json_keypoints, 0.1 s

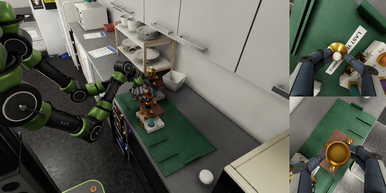R 627 3 1227, 29 -40 -87, -79 -61 1, 51, tips 0 -34 145, 12 33 147, -12 35 147. L 675 248 1046, 0 -1 -100, 89 46 0, 30, tips 0 24 145, 12 -23 146, -12 -22 146. Base. Camera 241 -701 1856, 36 70 -62, 89 -46 -1
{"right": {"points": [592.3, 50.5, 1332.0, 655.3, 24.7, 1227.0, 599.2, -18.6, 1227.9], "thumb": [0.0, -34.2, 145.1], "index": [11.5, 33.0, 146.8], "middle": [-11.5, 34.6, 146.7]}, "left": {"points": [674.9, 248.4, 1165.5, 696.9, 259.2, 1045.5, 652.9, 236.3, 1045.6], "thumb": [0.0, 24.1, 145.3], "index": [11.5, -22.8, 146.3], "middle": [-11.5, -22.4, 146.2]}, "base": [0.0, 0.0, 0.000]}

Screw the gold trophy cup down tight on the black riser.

{"right": {"points": [598.5, 58.3, 1333.2, 652.1, 18.3, 1229.7, 602.7, -8.5, 1229.6], "thumb": [0.0, -25.5, 143.6], "index": [11.5, 25.9, 145.8], "middle": [-11.5, 26.5, 145.7]}, "left": {"points": [675.0, 248.4, 1165.4, 697.3, 259.4, 1045.3, 652.8, 236.2, 1045.4], "thumb": [0.0, 24.4, 145.3], "index": [11.5, -23.2, 146.4], "middle": [-11.5, -22.8, 146.2]}, "base": [-0.2, 0.0, 0.000]}
